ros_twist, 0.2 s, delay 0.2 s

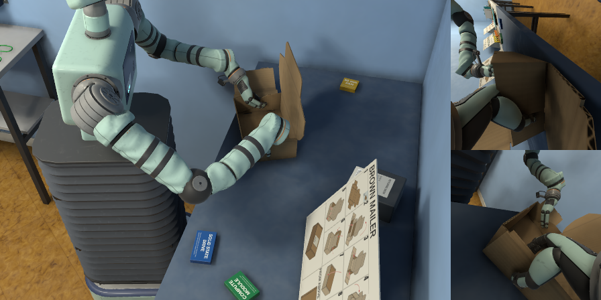R 482 -39 38, 7 2 -100, -12 99 2, 39, tips 13 16 104, 18 68 105, 4 68 104. L 478 182 35, 75 5 -66, -6 100 0, 0, tips 13 -32 104, 19 -42 105, 3 -41 104. Base. Camera 412 -1186 1173, -4 71 -70, 100 1 -4

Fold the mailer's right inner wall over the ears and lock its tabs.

right_twist: {linear: {x: 0.014, y: -0.016, z: -0.008}, angular: {x: 0.01, y: -0.12, z: 0.01}}
right_gripper: {position: 0.026}
right_thumb: {thumb_x: 0.000, thumb_y: 0.000, thumb_z: 0.000}
right_index: {index_x: 0.001, index_y: 0.005, index_z: 0.000}
right_middle: {middle_x: 0.000, middle_y: 0.000, middle_z: 0.000}
left_twist: {linear: {x: 0.000, y: 0.000, z: 0.000}, angular: {x: 0.00, y: 0.00, z: 0.00}}
left_gripper: {position: 0.000}
left_thumb: {thumb_x: 0.000, thumb_y: 0.000, thumb_z: 0.000}
left_index: {index_x: 0.000, index_y: 0.000, index_z: 0.000}
left_middle: {middle_x: 0.000, middle_y: 0.000, middle_z: 0.000}
cmd_vel: {linear: {x: 0.000, y: 0.000}, angular: {z: 0.00}}
